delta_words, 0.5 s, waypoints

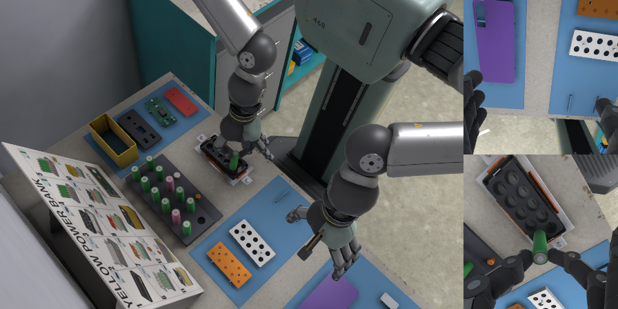R 63 878 537, -3 100 -5, 98 3 20, 13, tips 0 -17 144, 23 84 143, 0 14 146, -23 84 143. L 222 812 293, 0 100 0, -69 0 72, 123, tips 0 71 145, 23 -69 147, 0 -69 147, -23 -69 147. Base. Camera 968, 5 85 52, 100 -6 0

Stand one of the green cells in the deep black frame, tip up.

R left 4 down 13 near 4 tipaway 2 tipright 2 open 1t500499500i500500499m500501500r500500499 L right 0 close 1t500500500m500500500 B500500500
